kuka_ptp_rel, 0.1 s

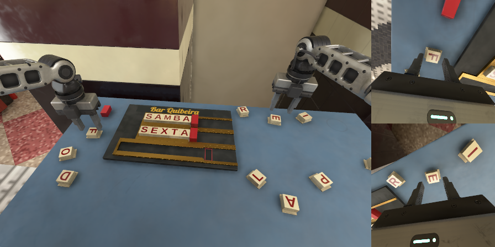R joints 76 34 -74 46 -104 88 27, 586 -338 66, 0 0 -100, -28 -96 0, 48. L joints 88 48 -106 75 93 -73 -152, 519 320 43, 0 0 -100, 1 -100 0, 48. Torso joints 413. Base. Head 0 46. Camera 121 0 467, 70 0 -72, 0 -100 0

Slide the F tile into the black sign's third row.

R: PTP_REL {A1 0.00, A2 -0.05, A3 -0.01, A4 -0.08, A5 0.00, A6 -0.01, A7 -0.03}
L: PTP_REL {A1 -0.71, A2 -0.27, A3 0.01, A4 -0.58, A5 -0.16, A6 0.58, A7 -0.24}
